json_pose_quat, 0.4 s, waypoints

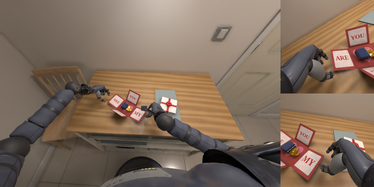R 420 -125 53, 25 38 -89, 84 -54 1, 26, tips 15 18 124, 15 75 125, 6 44 75, -10 40 66, -22 39 59. L 589 135 52, -19 -29 -94, -85 53 0, 27, tips 15 -18 124, 15 -76 125, 6 -44 74, -10 -40 66, -21 -39 60. Base. Head -12 52. Camera 124 -15 636, 61 -12 -78, -20 -98 0
{"right": {"position": [0.420, -0.125, 0.053], "rotation": [0.108, -0.853, -0.467, -0.208], "gripper": 0.026, "thumb": [0.015, 0.018, 0.124], "index": [0.015, 0.075, 0.125], "middle": [0.006, 0.044, 0.075], "ring": [-0.010, 0.040, 0.066], "little": [-0.022, 0.039, 0.059]}, "left": {"position": [0.589, 0.135, 0.052], "rotation": [0.155, 0.476, -0.862, 0.083], "gripper": 0.027, "thumb": [0.015, -0.018, 0.124], "index": [0.015, -0.076, 0.125], "middle": [0.006, -0.044, 0.074], "ring": [-0.010, -0.040, 0.066], "little": [-0.021, -0.039, 0.060]}, "base": [0.000, 0.000, 0.000], "head": [-0.201, 0.902]}

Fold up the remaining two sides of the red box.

{"right": {"position": [0.392, -0.112, 0.040], "rotation": [0.094, -0.894, -0.371, -0.232], "gripper": 0.027, "thumb": [0.015, 0.017, 0.124], "index": [0.015, 0.076, 0.125], "little": [-0.021, 0.040, 0.059]}, "left": {"position": [0.617, 0.121, 0.040], "rotation": [0.151, 0.377, -0.912, 0.062], "thumb": [0.015, -0.017, 0.124], "ring": [-0.010, -0.040, 0.067], "little": [-0.021, -0.039, 0.059]}}
